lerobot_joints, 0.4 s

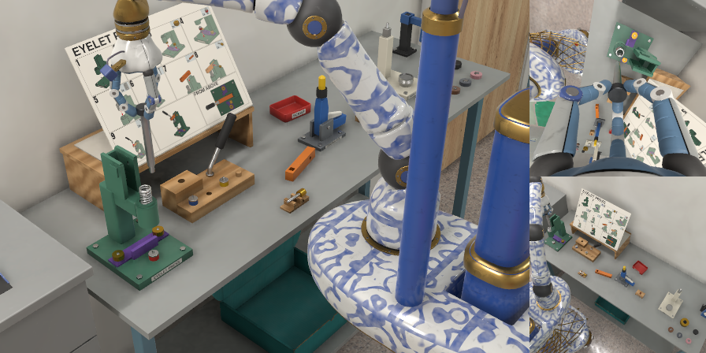R joints -35 27 7 57 -3 97 51, 451 313 373, 0 0 -100, 98 -17 0, 22, tips 0 -19 146, 16 9 147, -17 10 146. Torso joints 504. Base. Camera -543 1037 1033, 57 -60 -56, -74 -68 -2
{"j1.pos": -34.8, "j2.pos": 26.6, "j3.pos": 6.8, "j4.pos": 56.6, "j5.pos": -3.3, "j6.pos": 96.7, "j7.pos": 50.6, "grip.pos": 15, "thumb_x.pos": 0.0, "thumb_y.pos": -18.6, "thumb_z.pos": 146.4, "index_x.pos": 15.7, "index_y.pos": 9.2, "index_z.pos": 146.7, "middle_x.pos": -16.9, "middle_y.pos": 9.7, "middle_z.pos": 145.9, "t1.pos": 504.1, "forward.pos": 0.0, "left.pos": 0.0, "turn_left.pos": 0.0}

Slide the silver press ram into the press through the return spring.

{"j1.pos": -36.7, "j2.pos": 29.3, "j3.pos": 7.1, "j4.pos": 54.5, "j5.pos": -3.5, "j6.pos": 96.1, "j7.pos": 52.5, "grip.pos": 5, "thumb_x.pos": 0.0, "thumb_y.pos": -4.4, "thumb_z.pos": 139.5, "index_x.pos": -3.1, "index_y.pos": -2.6, "index_z.pos": 134.9, "middle_x.pos": 0.7, "middle_y.pos": -0.3, "middle_z.pos": 135.4, "t1.pos": 504.2, "forward.pos": -0.1, "left.pos": 0.0, "turn_left.pos": 0.0}
